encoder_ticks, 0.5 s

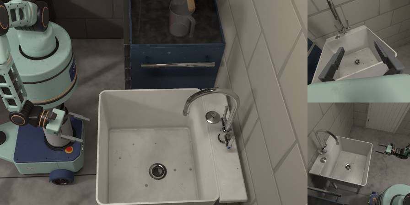R joints 97 44 8 127 99 69 12, 249 -462 511, 95 -22 -23, -24 -97 -5, 80. Torso joints 244. Camera 416 -1214 1738, 7 58 -81, 100 -6 4
3155,2549,2143,3490,3174,2839,2179,80,244

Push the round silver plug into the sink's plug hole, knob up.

2950,2485,2198,3529,3388,2578,2151,69,243
